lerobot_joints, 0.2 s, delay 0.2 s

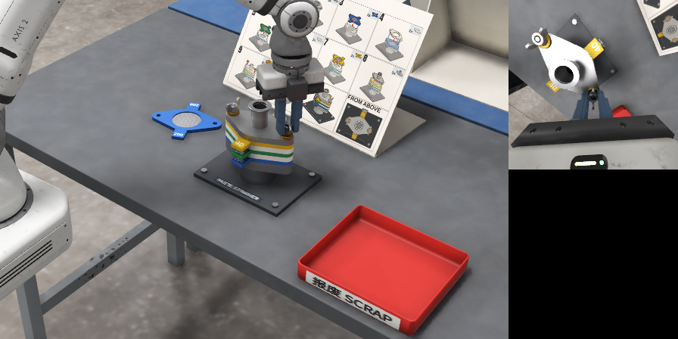R joints 43 27 98 0 55 -94, 455 -369 148, 0 0 -100, 78 -62 0, 16. Torso joints 507. Base. Camera -645 -1010 978, 68 44 -59, 56 -83 2
{"j1.pos": 42.9, "j2.pos": 27.4, "j3.pos": 98.0, "j4.pos": -0.2, "j5.pos": 54.7, "j6.pos": -94.2, "grip.pos": 15, "t1.pos": 506.9, "forward.pos": 0.0, "left.pos": 0.0, "turn_left.pos": 0.0}

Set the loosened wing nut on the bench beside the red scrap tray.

{"j1.pos": 42.9, "j2.pos": 27.2, "j3.pos": 97.8, "j4.pos": -0.3, "j5.pos": 55.1, "j6.pos": -97.2, "grip.pos": 0, "t1.pos": 506.9, "forward.pos": 0.1, "left.pos": 0.0, "turn_left.pos": 0.0}
